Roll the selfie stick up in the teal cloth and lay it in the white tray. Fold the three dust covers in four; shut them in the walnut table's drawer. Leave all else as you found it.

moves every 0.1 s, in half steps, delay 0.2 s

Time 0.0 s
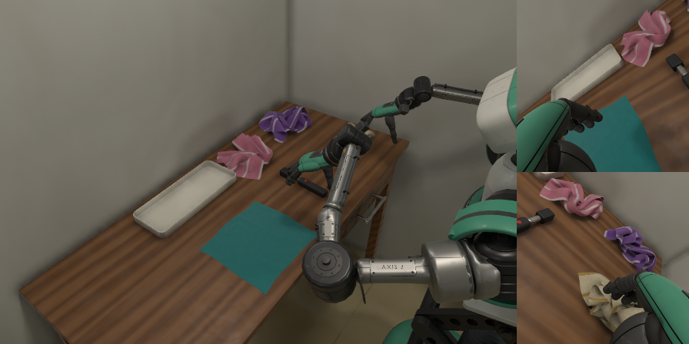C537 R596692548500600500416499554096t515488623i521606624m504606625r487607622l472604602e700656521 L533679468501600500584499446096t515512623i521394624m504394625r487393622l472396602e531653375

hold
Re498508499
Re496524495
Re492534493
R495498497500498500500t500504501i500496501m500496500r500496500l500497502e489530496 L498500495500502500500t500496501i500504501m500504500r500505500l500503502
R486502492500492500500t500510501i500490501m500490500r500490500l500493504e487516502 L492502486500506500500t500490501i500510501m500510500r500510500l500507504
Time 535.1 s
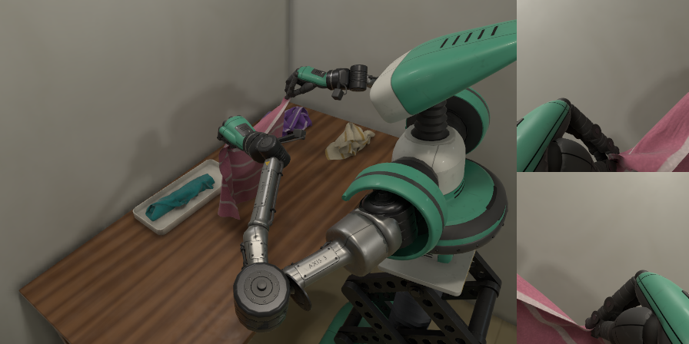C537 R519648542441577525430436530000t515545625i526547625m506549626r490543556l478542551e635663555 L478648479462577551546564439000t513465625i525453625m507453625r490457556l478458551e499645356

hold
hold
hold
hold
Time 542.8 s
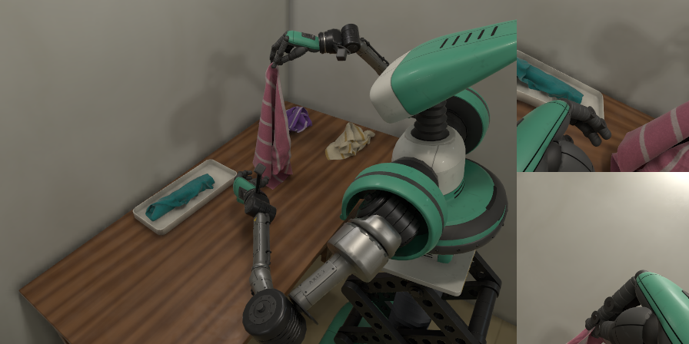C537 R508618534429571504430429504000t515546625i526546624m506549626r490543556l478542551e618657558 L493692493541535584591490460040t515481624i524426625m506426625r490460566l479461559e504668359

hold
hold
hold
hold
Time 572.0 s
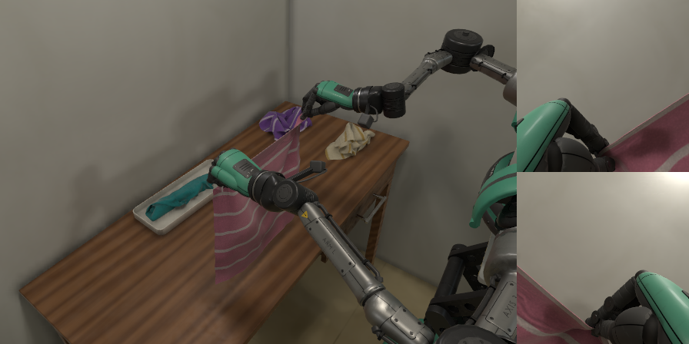C537 R527630480443576530433436536000t516547625i526547625m506547626r490543556l478542551e631607519 L479630415453576544556565448000t513461625i519451625m507451627r490457556l478458551e559617309

R511534481500500500500 L513534482498502499500
R499540490499500497500 L498540492497502496500
R483540502497500496500e490512494 L484540505497500496500
R469542515497500496500 L470542513497500496500
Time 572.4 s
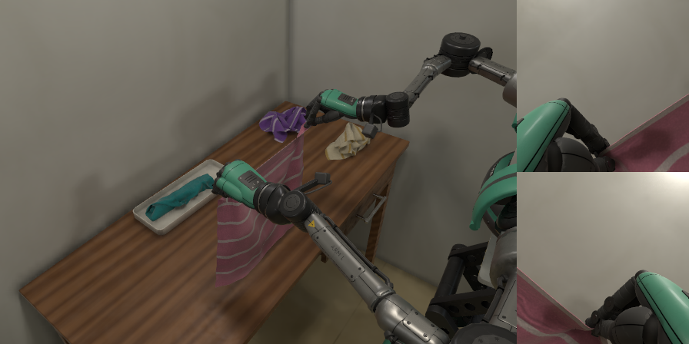C537 R530635477443577530433436536000t516547625i526547625m506547626r490543556l478542551e630609518 L481635412453577544556564448000t513461625i519451625m507451627r490457556l478458551e562612306

R463540521497500496500 L462540518497500498500
R459538523499500497500 L459538523497500498500
R459536523499500497500 L458534525
R459536523e485512489 L457534524498500499500
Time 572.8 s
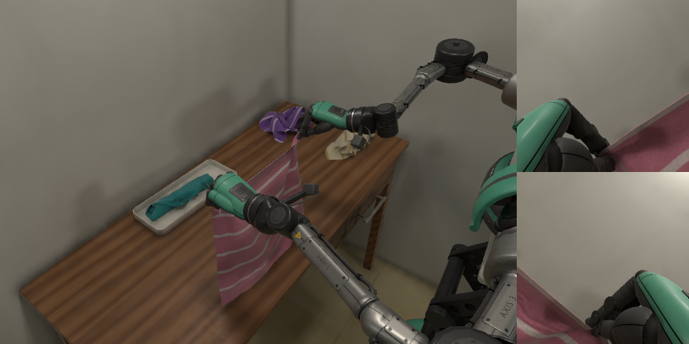C537 R524644479446579529431438538000t516547625i526547625m506547626r490543556l478542551e627613517 L476645414455579542557562446000t513461625i519451625m507451627r490457556l478458551e558620310

R458536525e487510490 L458536522
R458536525500500500500 L458536522498500499500
R458536525499500497500 L457534524
R458534525 L457534524
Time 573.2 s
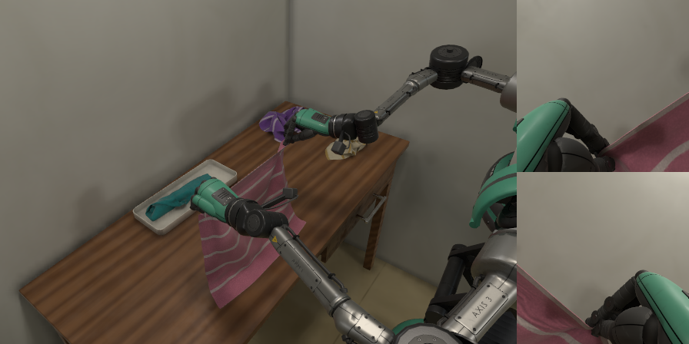C537 R515653484447580529430440538000t516547625i526547625m506547626r490543556l478542551e624616515 L467653419456580541558560445000t513461625i519451625m507451627r490457556l478458551e552630318

R458536525 L458536522498500499500
R458536525 L458536522
R458536525500500500500e481514478 L458536525
R460538526e479512477 L459538523
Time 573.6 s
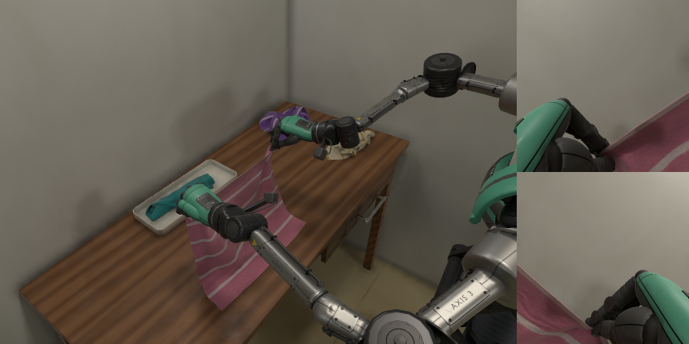C537 R504662490448581528429441539000t516547625i526547625m506547626r490543556l478542551e619622510 L456662425457581540559559444000t513461625i519451625m507451627r490457556l478458551e546637330

R462538527 L461538524
R463540525 L461542524
R461538524 L461538524500500500500
R463538525 L462538522
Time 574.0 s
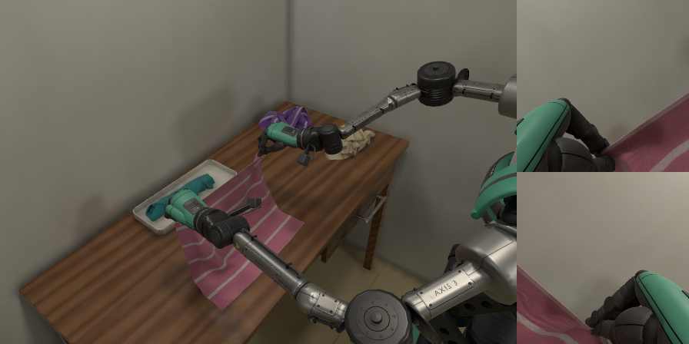C537 R497670495449581528429441539000t516547625i526547625m506547626r490543556l478542551e615624506 L449670430457581540559559444000t513461625i519451625m507451627r490457556l478458551e543639339

R463536525 L460536521500498500500
R463536525 L459536523
R463538525 L462538522
R467534523 L465536517499500502500
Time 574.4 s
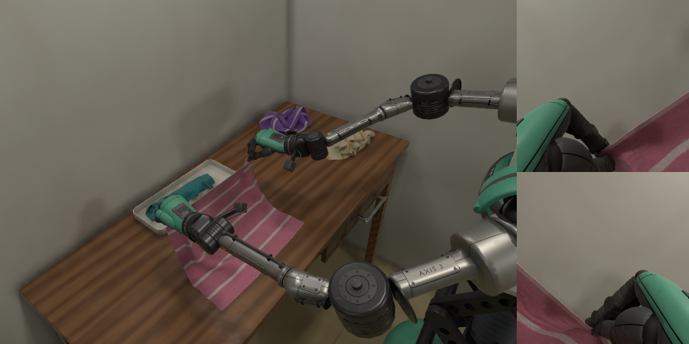C537 R488678500449581528429441539000t516547625i526547625m506547626r490543556l478542551e610630498 L440678436457581540559559444000t513461625i519451625m507451627r490457556l478458551e539638351

R474526518 L472532514
R484516512 L483524509
R493506508 L493512505
R499502502 L497504501
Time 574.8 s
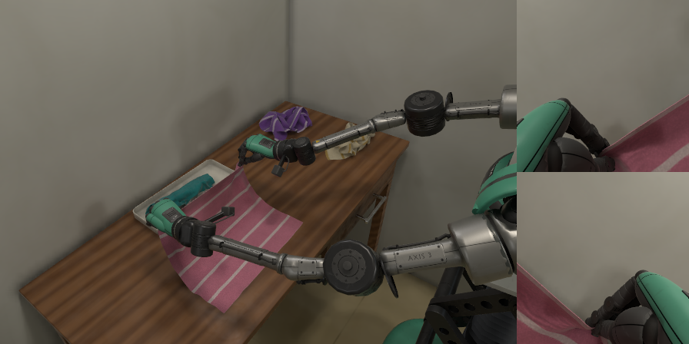C537 R481686505449581528429441539000t516547625i526547625m506547626r490543556l478542551e605636486 L433686440458581541559559445000t513461625i519451625m507451627r490457556l478458551e540644372

hold
L499498497500500500500
R500498500500498500500
hold
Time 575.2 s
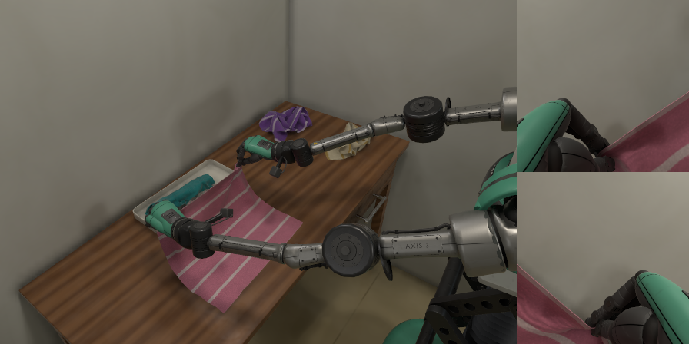C537 R480688506448581528429441539000t516547625i526547625m506547626r490543556l478542551e603637482 L432688441457581540559559444000t513461625i519451625m507451627r490457556l478458551e541641379

L500500500
hold
hold
hold
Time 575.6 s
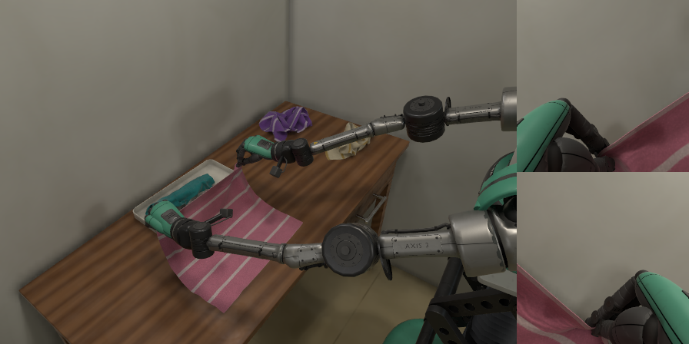C537 R480688506448581528429441538000t516547625i526547625m506547626r490543556l478542551e603636483 L432688441457581540559559445000t513461625i519451625m507451627r490457556l478458551e541641379

R507502495 L502496488
R517504486 L515498481
R529504477502500501500 L533504475502500501500
R539504471503500504500 L543506469
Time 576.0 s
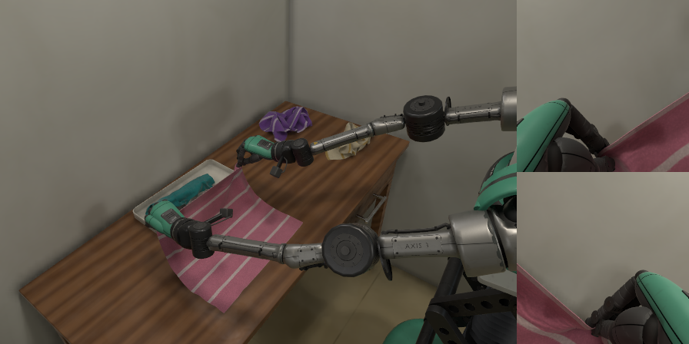C537 R481688505448581528429441538000t516547625i526547625m506547626r490543556l478542551e604636484 L432687440457581540559559444000t513461625i519451625m507451627r490457556l478458551e541642377

R544506467 L547506465503500504500
R545510465501500503500 L549508466
R544514467 L549512466502502501500
R543520469 L546516466e508476429
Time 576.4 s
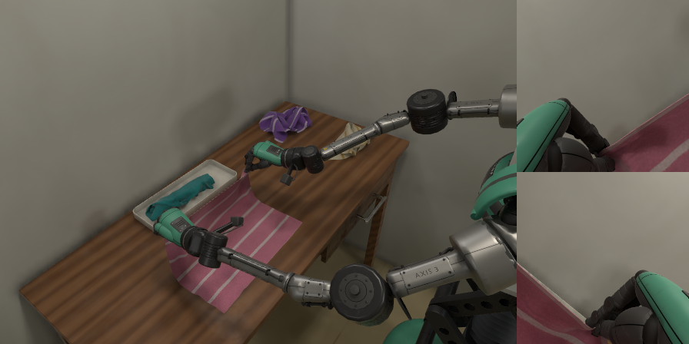C537 R488689499447580529430439538000t516547625i526547625m506547626r490543556l478542551e610637494 L439689434456580541558560445000t513461625i519451625m507451627r490457556l478458551e543648356

R540526470500500500500 L545524468e508476440
R539532471 L543528469503500499500e514488451
R538534473 L542532471e518502460
R538536473 L542536471e521506463
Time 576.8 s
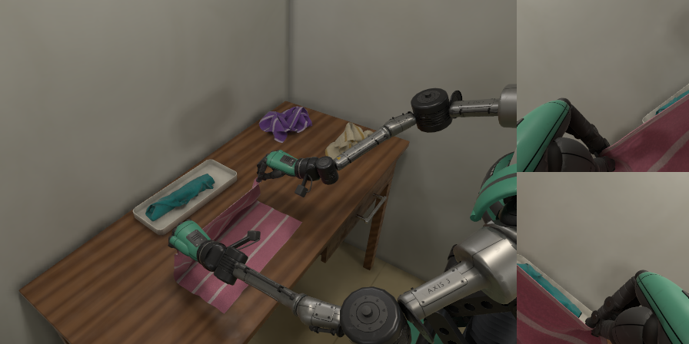C537 R497693492446579529431438538000t516547625i526547625m506547626r490543556l478542551e614640499 L449692427455579542557561445000t513461625i519451625m507451627r490457556l478458551e544644341

R537534475 L541534472e520506468
R537534475 L540534474
R532532476 L536532477
R528532479 L531532478
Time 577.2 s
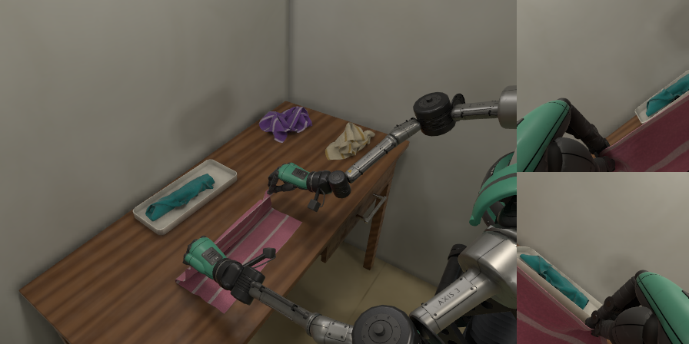C537 R505700486446579529431439538000t516547625i526547625m506547626r490543556l478542551e618644500 L458700421455579542558562446000t513461625i519451625m507451627r490457556l478458551e548645333

R522528485 L525530484
R520526488 L521528487
R518524489 L520526488
R518526489 L518524489
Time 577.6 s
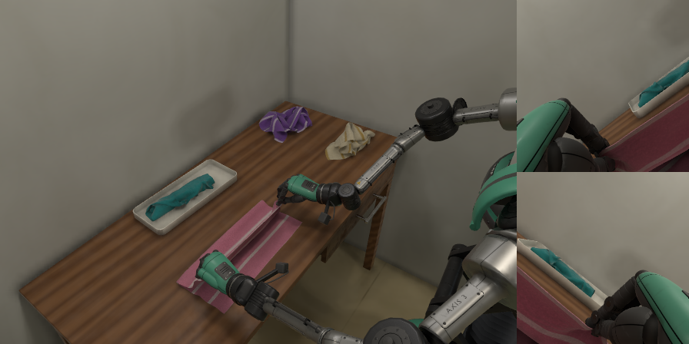C537 R511707482446579529431439538000t516547625i526547625m506547626r490543556l478542551e620648500 L464707416455579542557562446000t513461625i519451625m507451627r490457556l478458551e551646329

R518524489 L518526489
R518524489 L516524488
R514520492 L515520490
R511516492e499502497 L511516492
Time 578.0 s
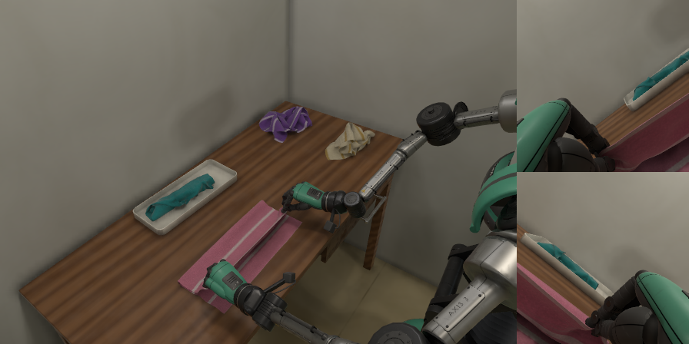C537 R515712479446579529431439538000t516547625i526547625m506547626r490543556l478542551e622651499 L469712413455579542558562446000t513461625i519451625m507451627r490457556l478458551e553647327

R507510495 L507510495
R504504497 L504506497
hold
hold
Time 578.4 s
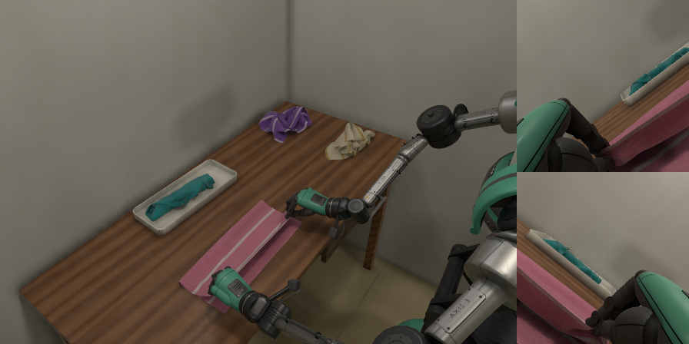C537 R518716478446579529431439538000t516547625i526547625m506547626r490543556l478542551e622653498 L471716412455579542558562446000t513461625i519451625m507451627r490457556l478458551e554648327

hold
R500502500 L503502499
R503506499 L504506497
R506510497 L505512496
R507514495 L507516495
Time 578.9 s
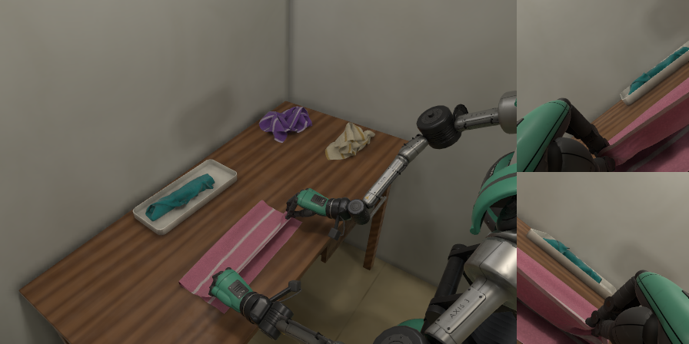C537 R518717477446579529431439538000t516547625i526547625m506547626r490543556l478542551e622653498 L471717411455579542558562446000t513461625i519451625m507451627r490457556l478458551e554648327

R507514495 L509518496
R507514495 L507516495
R506512497 L505514496
R506510497 L505512496
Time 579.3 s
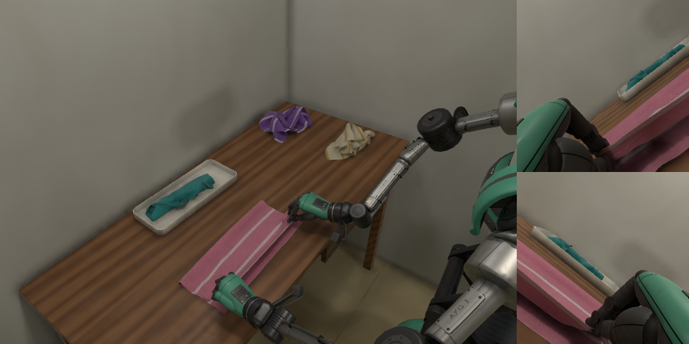C537 R519720476446579529431439538000t516547625i526547625m506547626r490543556l478542551e622655497 L473721411456579542558562446000t513461625i519451625m507451627r490457556l478458551e554649327

R505506498 L504508497
hold
hold
R500500500
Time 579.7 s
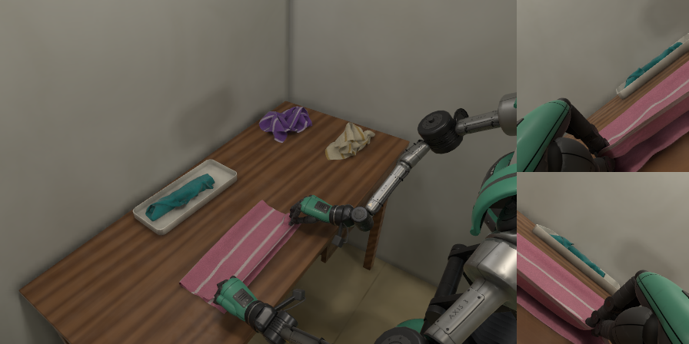C537 R520722476446579529431439538000t516547625i526547625m506547626r490543556l478542551e623656496 L474723410455579542558562446000t513461625i519451625m507451627r490457556l478458551e555650327

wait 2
Rt503529486m499486491 Lm497515490
Rt502518491i495495497m500493494r500499502l500499501 Lt504479490i502508496m498508493r500501502l500501501
Rt500498498i498507501m501507498r500499504l501497503 Lt502497497i503496499m499494497r500502506l501502505
Rt499483500i499515501m500516500r500497507l501498507 Lt502510499i503490499m500485499r500503507l500501506
Rt498480501i499516501m500517501r500498507 Lt501513501i502484501m500485500r500501507l501501507
Rt498479500i498515498m499517501r500499505l500500504 Lt501513501i502485501m500488501
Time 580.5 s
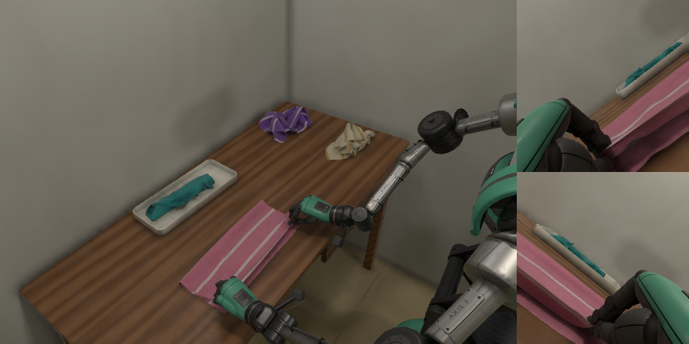C537 R520722476446579529431439538000t516546623i525553626m507550624r490542559l479540553e623656496 L474723410455579542558562446000t514460623i522448625m506447625r490459560l478460554e555650327

Rt499492500i499507498m500506500l500500502 Lt500505501i501492501m500496501r500499503l501501503
Rt500499500i499501499m500501500r500500502 Lt500501500i501499500
Ri500498500m500498500l500500501 Lt500499500i500501500m500501500r500500501
Rm500498500
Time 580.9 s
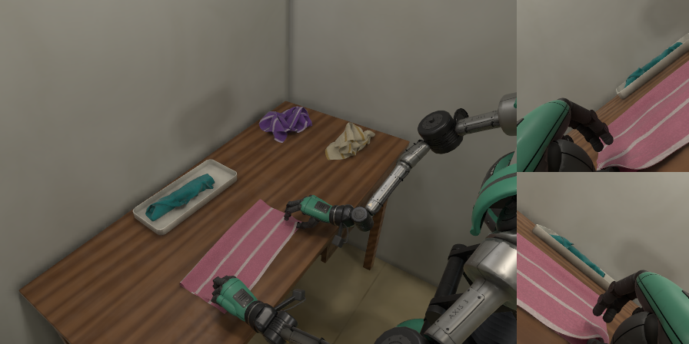C537 R520722476446579529431439538025t515527624i523567625m506567625r490540565l479539559e623656496 L474723410455579542558562446024t515472625i524434625m506434626r490460566l479461560e555650327

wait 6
R505498498 L505500496
R512498495 L511498492
R519498490 L516498488
R524498486 L520498486
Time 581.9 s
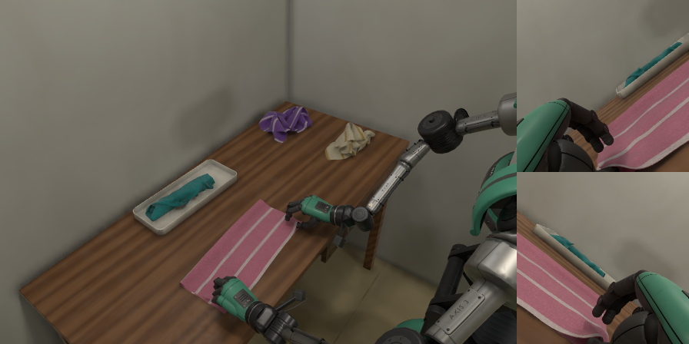C537 R521722475446579529431439538023t515528624i524566625m506565625r490540566l478539560e623656497 L474723409455579542558562446023t515472624i524434625m506434626r490460566l479461560e555650327

R526498487 L521496482
R527496488e508496511 L522496481498500499500
R531488490497500496500 L522490485497502498500
R531478494494502490500 L522482485496502495500
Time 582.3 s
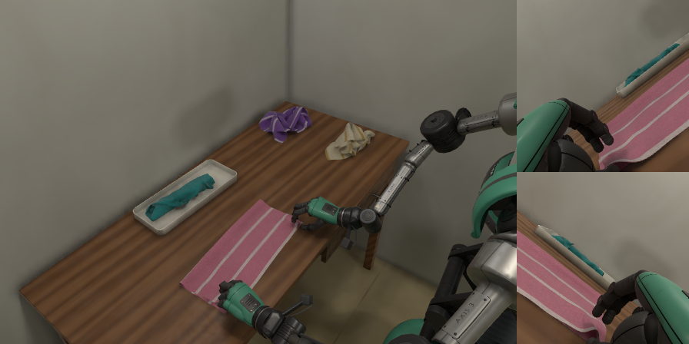C537 R526721473446579529431439538023t515528624i524566625m506565625r490540566l478539560e625657498 L479722406455579542558561446022t515472624i524434625m506434626r490460566l479461560e556648323

R531466502493506484500 L521468487492504493500
R534458505490506481500 L519456490488506489500
R534454505487506479500e514468536 L519450490487508486500
R533452507487508479500e511466534 L520448493487508486500
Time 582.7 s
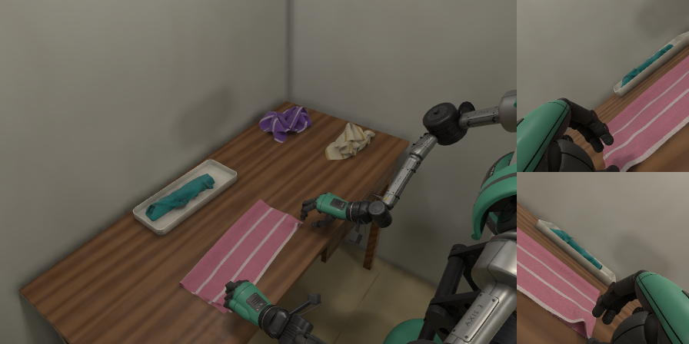C537 R534714472455586526426448543023t515528624i524566625m506565625r490540566l478539560e629652505 L484716402461584538559555441022t515472624i524434625m506434626r490460566l479461560e558639316

R528458507488508480500 L516454495488506489500
R525466505491506483500 L514464496490506490500
R514476503494502490500 L508478498
R506488501497502494500 L505488498497502496500
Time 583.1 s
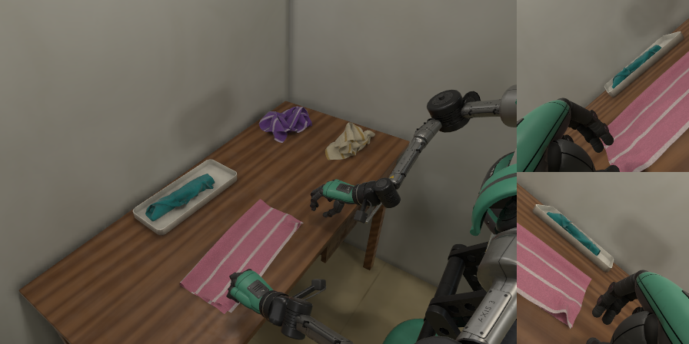C537 R541706473468592520422462550023t515528624i524566625m506565625r490540566l478539560e631647511 L487707401469589533560545434022t515472624i524434625m506434626r490460566l479461560e558630312

R502496501
R500498500500500500500
hold
R500500500
